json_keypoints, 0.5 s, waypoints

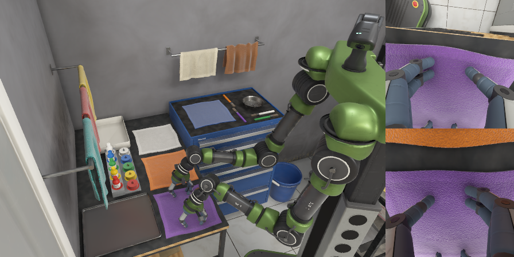R 604 -57 23, 0 0 -100, -84 -54 0, 50, tips 0 -34 146, 12 33 147, -12 33 147. L 515 106 23, 0 -1 -100, 86 50 0, 51, tips 0 35 146, 12 -33 147, -12 -34 147. Base. Camera 386 894 1104, 14 -81 -58, -99 -17 0
{"right": {"points": [604.2, -56.7, 142.6, 633.1, -37.9, 22.5, 574.2, -75.9, 22.8], "thumb": [0.0, -34.2, 145.6], "index": [11.5, 33.0, 146.9], "middle": [-11.5, 33.0, 146.9]}, "left": {"points": [514.7, 106.5, 142.5, 545.4, 123.6, 22.4, 483.7, 87.8, 22.7], "thumb": [0.0, 34.9, 145.9], "index": [11.5, -33.3, 146.7], "middle": [-11.5, -33.6, 146.6]}, "base": [0.0, 0.0, 0.000]}

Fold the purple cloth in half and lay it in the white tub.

{"right": {"points": [604.3, -56.9, 139.1, 634.2, -38.4, 19.1, 575.1, -76.5, 19.1], "thumb": [0.0, -34.1, 145.7], "index": [11.5, 33.3, 147.1], "middle": [-11.5, 33.3, 147.1]}, "left": {"points": [515.0, 104.2, 138.1, 545.7, 121.9, 18.2, 484.2, 86.9, 18.1], "thumb": [0.0, 34.7, 145.8], "index": [11.5, -33.0, 146.7], "middle": [-11.5, -33.9, 146.5]}, "base": [-0.1, 0.1, 0.000]}
